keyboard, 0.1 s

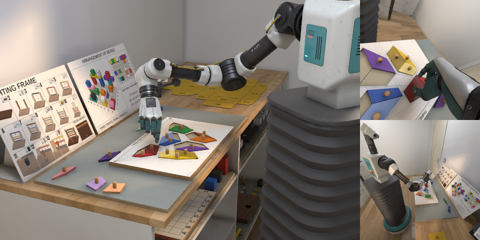R -82 628 1543, 1 100 -1, 15 -1 -99, 18, tips 15 24 124, 15 70 125, 6 44 72, -10 40 65, -22 39 57. Base. Camera 1567, 0 34 94, 100 0 0

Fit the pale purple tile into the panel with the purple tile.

> a14 s18 e9 x1 middle 0 0 1
